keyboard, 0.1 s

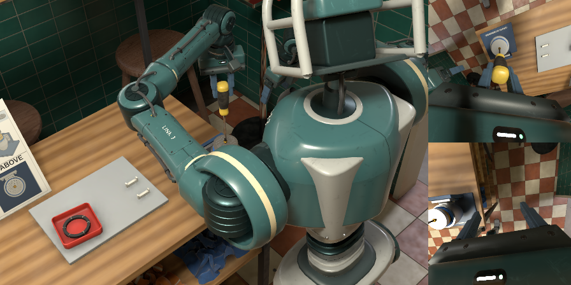R 131 982 1240, -20 96 19, 70 1 72, 86. L -20 861 1097, 0 100 -1, -99 0 -15, 29. Base. Camera 1172, -3 69 72, 100 5 0

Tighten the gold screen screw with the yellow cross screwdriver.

L> f1 e12 x29
